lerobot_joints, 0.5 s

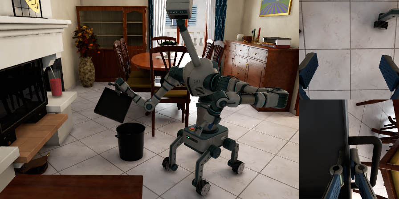R joints 61 18 41 99 -53 -102 -18, 408 -695 598, -33 -67 -66, -66 -33 67, 3. L joints 141 88 -104 118 110 -80 -55, 472 361 648, 3 -37 -93, -99 -10 1, 96. Torso joints 14. Base. Camera 1373 1096 1194, -56 -77 -31, -81 59 0
{"right_j1.pos": 60.9, "right_j2.pos": 17.6, "right_j3.pos": 40.9, "right_j4.pos": 98.9, "right_j5.pos": -53.4, "right_j6.pos": -102.4, "right_j7.pos": -18.1, "right_grip.pos": 3, "left_j1.pos": 140.5, "left_j2.pos": 88.2, "left_j3.pos": -104.5, "left_j4.pos": 118.5, "left_j5.pos": 109.8, "left_j6.pos": -80.1, "left_j7.pos": -54.9, "left_grip.pos": 100, "t1.pos": 14.4, "forward.pos": 0.0, "left.pos": 0.0, "turn_left.pos": 0.0}

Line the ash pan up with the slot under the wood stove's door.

{"right_j1.pos": 76.4, "right_j2.pos": 13.2, "right_j3.pos": 55.7, "right_j4.pos": 90.7, "right_j5.pos": -62.7, "right_j6.pos": -101.8, "right_j7.pos": -14.5, "right_grip.pos": 0, "left_j1.pos": 140.5, "left_j2.pos": 88.3, "left_j3.pos": -104.5, "left_j4.pos": 118.5, "left_j5.pos": 109.8, "left_j6.pos": -80.1, "left_j7.pos": -54.9, "left_grip.pos": 100, "t1.pos": 14.3, "forward.pos": 0.0, "left.pos": 0.2, "turn_left.pos": 0.0}
